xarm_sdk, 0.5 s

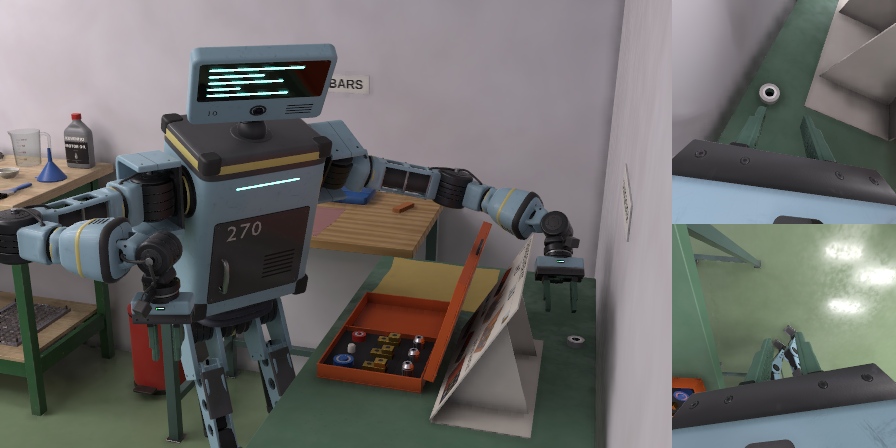R 378 -378 1006, 0 0 -100, -57 -82 0, 31. L 584 536 947, 53 -46 -71, -66 -75 0, 49. Base. Camera 1715 -908 1739, -78 54 -32, 57 82 0
right.set_servo_cartesian([378.4, -377.7, 1006.5, -179.9, 0.1, -35.1])
right.set_gripper_position(238)
left.set_servo_cartesian([584.0, 535.5, 947.1, 179.8, -44.8, -40.8])
left.set_gripper_position(378)
base.move(0.0, 0.0, 0.0)

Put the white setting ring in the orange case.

right.set_servo_cartesian([378.3, -378.0, 1006.0, -179.7, 0.1, -35.1])
right.set_gripper_position(240)
left.set_servo_cartesian([619.1, 541.4, 940.8, 179.9, -45.5, -37.3])
base.move(0.2, 0.1, 0.0)
